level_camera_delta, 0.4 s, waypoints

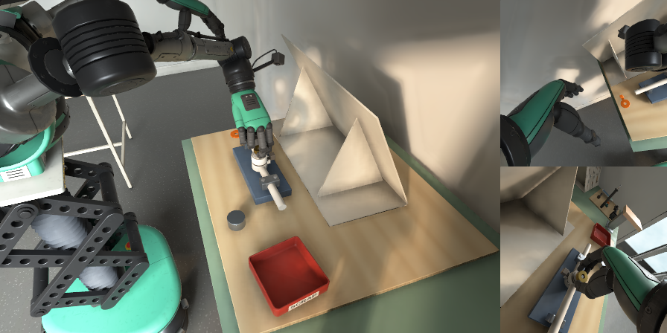R 3 438 551, 0 100 0, 36 0 -93, 19, tips 16 31 124, 24 64 126, 6 66 125, -10 40 66, -22 39 59. L -139 272 766, 0 100 0, -89 0 -46, 96, tips 15 12 123, 21 -106 124, 4 -106 125, -13 -107 122, -28 -104 102. Camera 533, -3 67 74, 100 5 0

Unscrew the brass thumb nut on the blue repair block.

R497499499501418500484t500509498i499494498m500494498r500500496l502501495 L500500500
